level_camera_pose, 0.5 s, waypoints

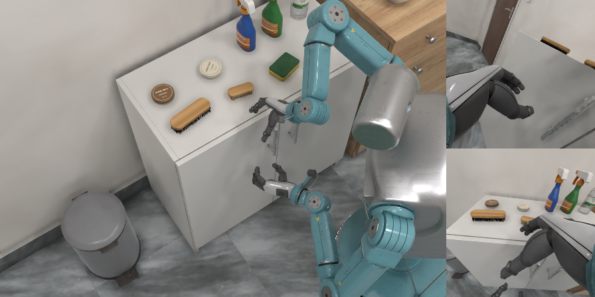R 57 1375 930, -54 83 -15, -27 0 96, 96, tips 16 -9 124, 21 102 125, 4 103 125. L 84 1584 888, -26 32 91, 96 0 28, 43, tips 15 -18 124, 21 -76 125, 4 -76 125. Camera 2255, -3 85 52, 100 4 0
R514844483446583485473500596096t500500500i500500500m500500500 L521896472474532591596500528043t500500500i500500500m500500500

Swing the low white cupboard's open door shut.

R514844483447584485474500596096 L520896471474533591596501528044i500501500
